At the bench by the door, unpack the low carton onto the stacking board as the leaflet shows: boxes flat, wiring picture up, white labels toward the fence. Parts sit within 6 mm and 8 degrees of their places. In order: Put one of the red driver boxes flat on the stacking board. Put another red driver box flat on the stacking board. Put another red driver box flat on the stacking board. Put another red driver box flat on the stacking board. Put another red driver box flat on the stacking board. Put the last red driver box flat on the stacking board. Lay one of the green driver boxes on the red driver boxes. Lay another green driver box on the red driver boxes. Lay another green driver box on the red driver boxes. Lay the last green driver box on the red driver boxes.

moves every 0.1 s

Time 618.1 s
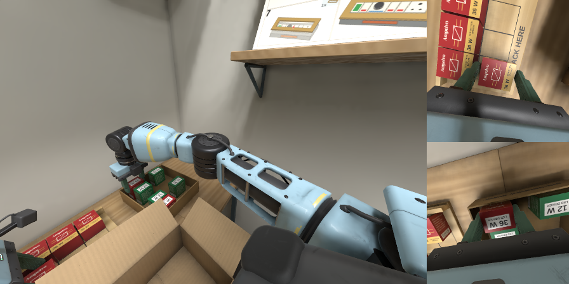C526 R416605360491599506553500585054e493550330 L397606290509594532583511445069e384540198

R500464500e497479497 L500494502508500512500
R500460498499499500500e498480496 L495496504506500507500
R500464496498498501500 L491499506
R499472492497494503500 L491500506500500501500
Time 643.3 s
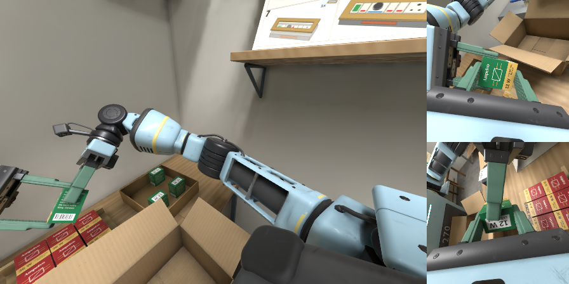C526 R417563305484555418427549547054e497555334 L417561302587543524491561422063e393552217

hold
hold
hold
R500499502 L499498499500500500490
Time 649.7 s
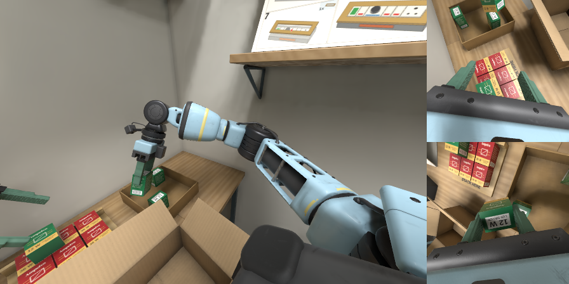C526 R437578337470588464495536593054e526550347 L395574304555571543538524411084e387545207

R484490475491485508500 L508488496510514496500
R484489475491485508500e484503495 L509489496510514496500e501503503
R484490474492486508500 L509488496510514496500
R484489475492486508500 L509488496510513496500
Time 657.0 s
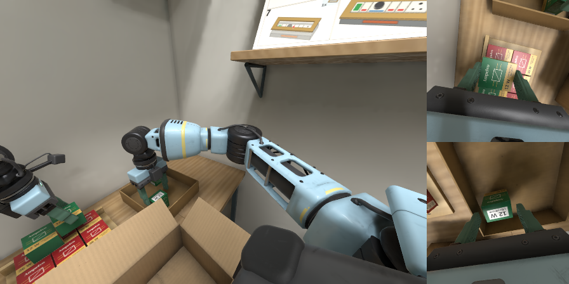C526 R444604344509599494553500585071e516549344 L392593319518595526583500445062e405542231

R500522500 L501520499
R500515500 L501513499
R500506500 L500503500
hold
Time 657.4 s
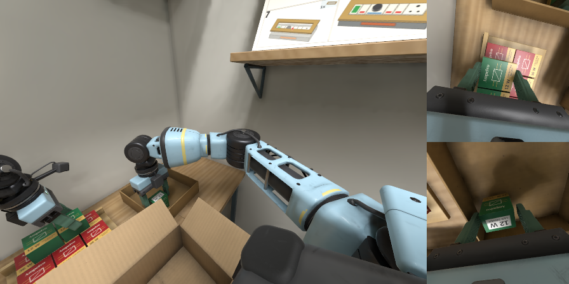C526 R444609344509599494553500585071e516552344 L392597319518595526583499445062e404545231

hold
R500500500500500500474 L500501500500501500510
L500501500500501500507
hold
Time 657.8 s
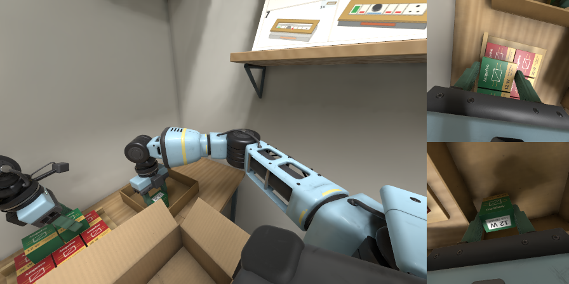C526 R444609344509599494553500585054e516552344 L392598319518595526583499444069e405545231

hold
R500499500 L500498500
R500491500 L500488500
R500480500 L501478500500500500515
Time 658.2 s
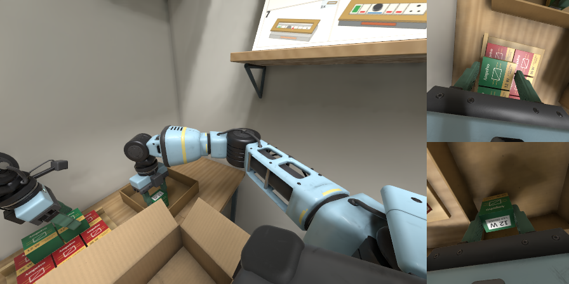C526 R444607344509599494553500585054e516552344 L392594319518595526583499444069e405544231

R500465500 L502474498503504499500
R500455499 L503478496506508498500
R497458495498497502500 L503483494509511497500
R493468491495492504500e499485498 L505487494510513496500
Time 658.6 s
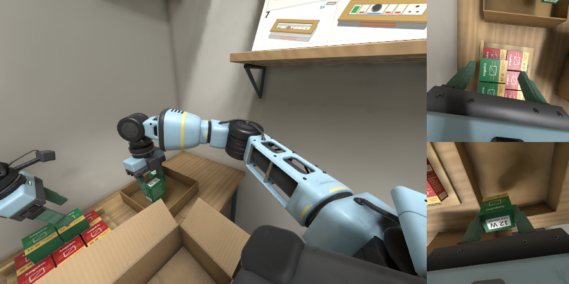C526 R444590343507599493550503586054e516545344 L393585317525591533575503434084e401540226

R490480488493488506500 L505489494510514496500
R488487485492486507500 L506489494510514496500
R488491484492486508500 L505488493510514496500
R487491484492485508500 L506489493510514495500
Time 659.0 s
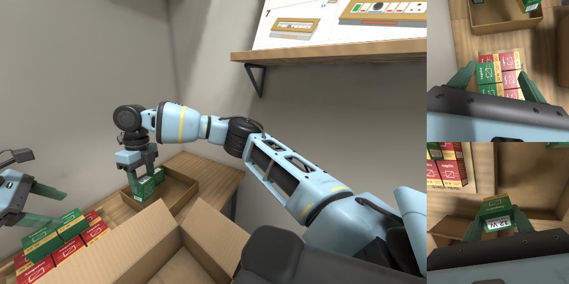C526 R439584336499598482530518594054e515543343 L396580314537584539560510421084e395541219

R488491483491485508500 L506489493510513495500
R488491483491485508500 L505488493510513496500
R488491484491485508500 L506488492510514496500
R488490484492485508500 L506489492510514496500
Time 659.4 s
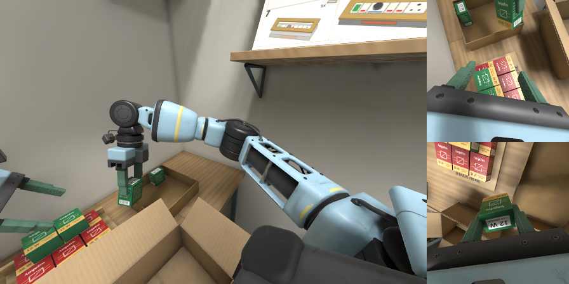C526 R433579329492594468505532594054e512545342 L398575311551575542544520412084e391544215

R488490483492486508500 L505489493509513496500
R489490483491486508500 L505488492509513496500
R489490483491485508500 L506489492510514495500
R489490484492485509500 L506489492510514495500
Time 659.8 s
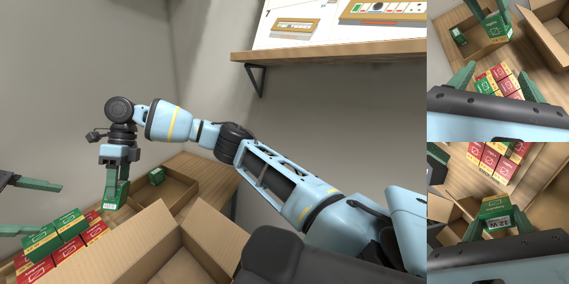C526 R428575322489588454480543588054e508547340 L401570308564565541527531409084e390547213

R489490483492485509500 L506488492510514496500
R489490483491485508500e488499493 L506488491510514496500
R489489483491485508500e484500491 L506488491510514496500
R489489484492485508500e484502490 L505489491510513496500
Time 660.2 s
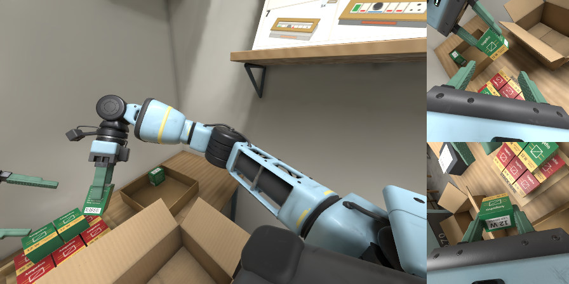C526 R423570315490580441456549575054e502548337 L403565304575556536510544411084e391550214

R490490483492485508500 L505488491510513496500
R491491483492486508500 L505490490509514496500
R490488484492486508500 L505487491509514496500
R491490485492486507500 L505489492509513496500
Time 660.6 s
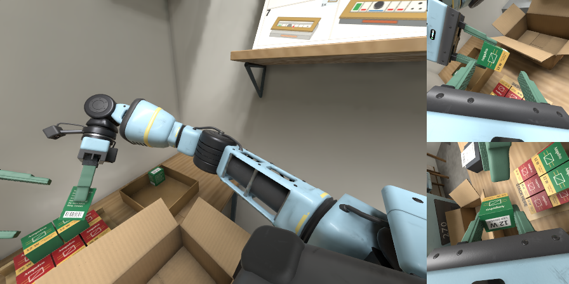C526 R419565308495572431435551557054e495548332 L405559300584546527496556417084e392550217

R493492488493489506500 L504492493507510497500
R495495491496493504500 L503495495504506498500
R498497496498496502500 L501497498502503499500
hold
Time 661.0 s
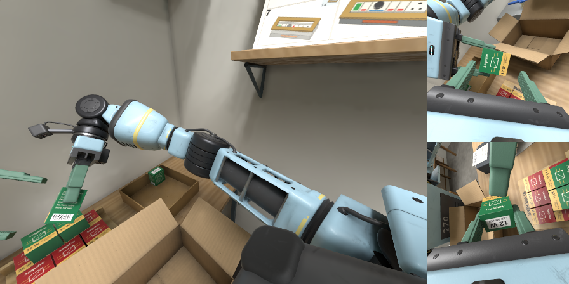C526 R418563305498568426427550547054e490548328 L406557298588543523491561422084e394550219

hold
hold
L510502504500499500500
L520504508
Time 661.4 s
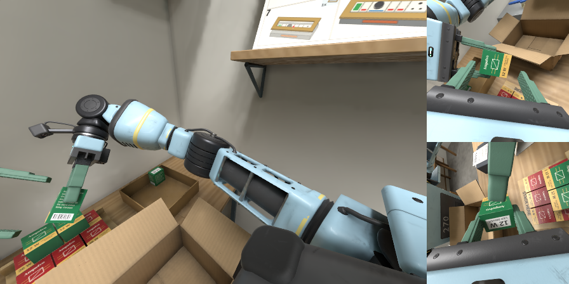C526 R418563305498568426427550547054e490548328 L409558299587543523491561422084e394551219

L522506508
R500500500 L519507507e499505497
L513506504e498502497
L508503502
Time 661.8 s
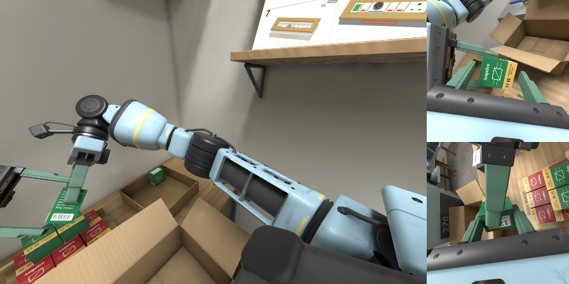C526 R417564305498568426427550547054e490548328 L416561302587543523491561421084e393553217

hold
hold
L500500500
L500500500500500500470
hold
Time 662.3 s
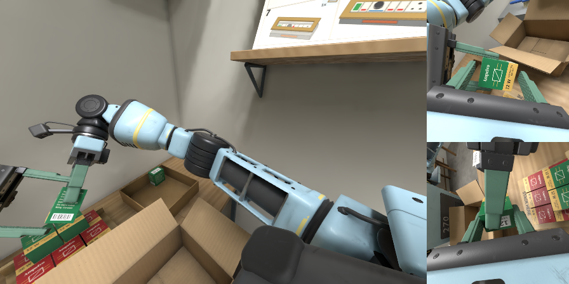C526 R417563305498568426427550547054e490548328 L417561302587543524491561421084e393553217

hold
hold
hold
hold
R500501500500500500518
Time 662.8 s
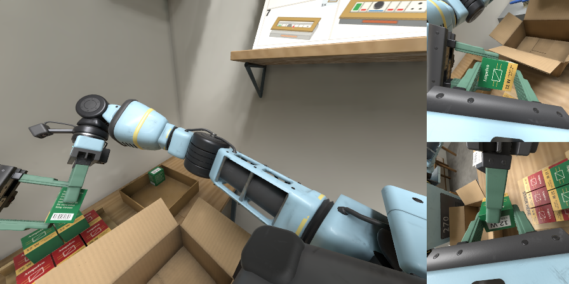C526 R418563305498568426427550547054e490548328 L417561302587543524491561421063e393553217

hold
hold
hold
R501495506 L495496497
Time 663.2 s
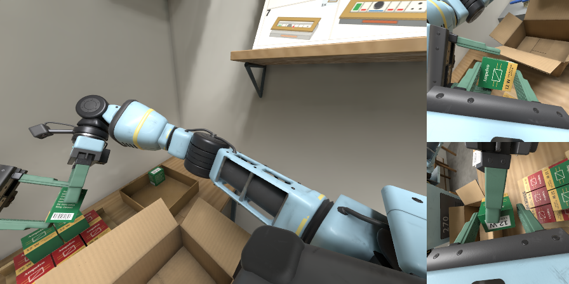C526 R418563305498568426427550547072e490548328 L417561302587543524491561421062e393553217

R503488516 L487489492499499500500
R511488523502503499500 L483487491497496501500
R524497524504508498500 L486495493495492502500
R535506526506513498500e549510537 L491504497492489503500
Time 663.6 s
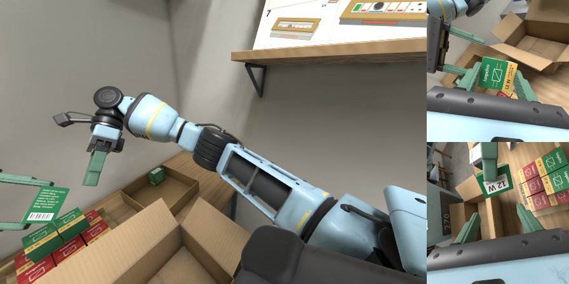C526 R425561315494571430433549555072e495547332 L411558299584546528497557418062e391551214

R542512526507515498500e560509538 L495508500490487504500
R545513524508516497500e562510531 L497510500490486504500
R546516523508516496500e561510524 L496512499489485504500
R545513523508516497500e560505518 L495510500490485504500
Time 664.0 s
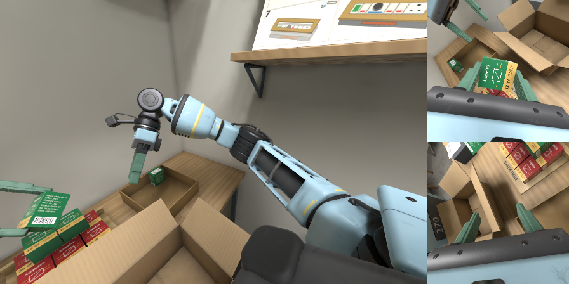C526 R444567325482579442450544575072e521551346 L409562299574556537512543411062e387549206

R546516524508516496500e558505513 L496512500489486504500
R545514525508516497500e555502508 L496511500489486504500
R541514525508516497500e551501503 L496510499490486505500
R534514526508516496500 L495511498490486505500
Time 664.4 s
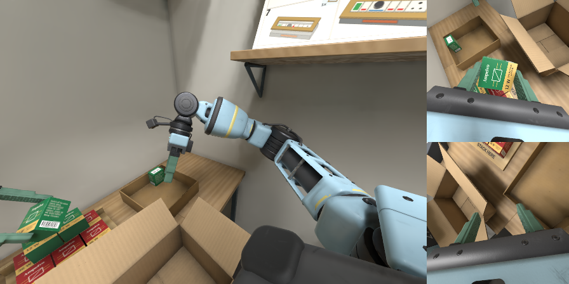C526 R462573335473587458473535590072e546552349 L407567299562567542529530409062e385547201

R522515526507516495500 L495511499489485504500
R509516528507516494500 L495513499489485504500
R496514530507516494500 L495511499489486505500
R484513531507516494500 L495511498489486504500
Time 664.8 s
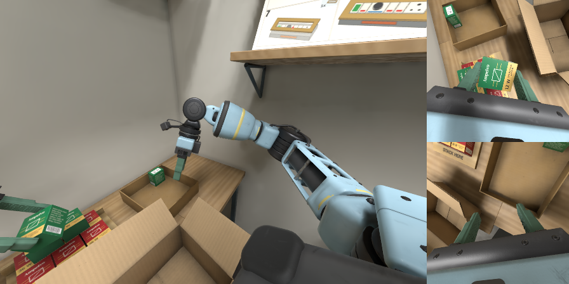C526 R465580347472592473498527596072e552553349 L405572298548577542547517414062e384542199

R472514532507515493500 L496510498490486504500
R464514533507516493500e460495499 L495511498490485504500
R461514533507516493500e454492497 L495511498489485505500
R461513533507516493500 L496511497489486505500
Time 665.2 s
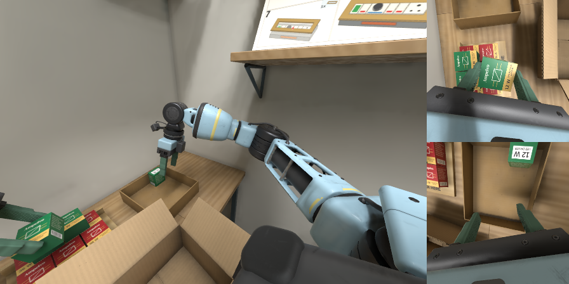C526 R450586362478597488523517596072e536550349 L403577297534586538565508424062e385537199

R462514532507516493500 L496511497489486504500
R463512530507515494500 L496508498490486504500e506486507
R468511527506513494500 L496509498491488504500e506488508
R472509524505512495500 L497507498492490503500e506489507
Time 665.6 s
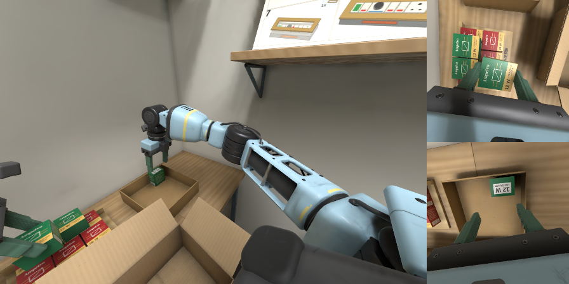C526 R435591374487599500544506590072e514548343 L401581296522593531578502437062e387532202

R476508520505510496500 L498507497493491503500e505492506
R480506515504508497500 L498504498495493503500
R487504509503505498500 L499503499497496502500
R494501504
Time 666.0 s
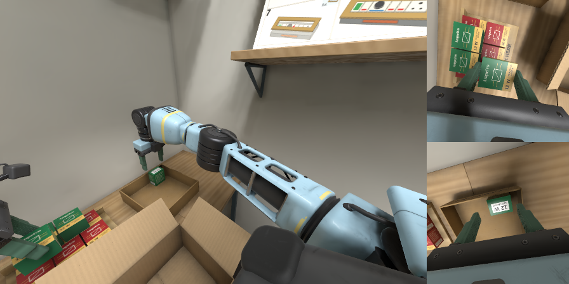C526 R429593380491599505553501585072e496547333 L401582296517595526583500444062e389529204

L500500500
hold
hold
R499508500 L500508500500500499500
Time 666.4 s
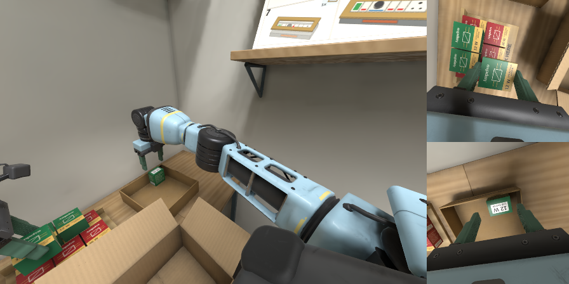C526 R428593380491599506553500585072e495546332 L401583296517595526583501444062e389529204

R499521502500499500500 L501521500
R499529503 L501528501500500499500
R499530501 L500528501
R499523500 L500522500
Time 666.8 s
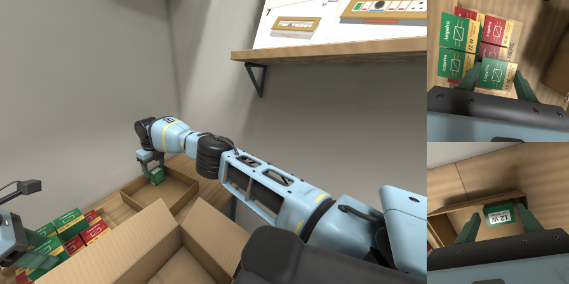C526 R428605381491599505552500585072e495552332 L401594296518595526583499445062e388535205

R500516500 L500514499
R500509500 L500506499
L500503500
hold
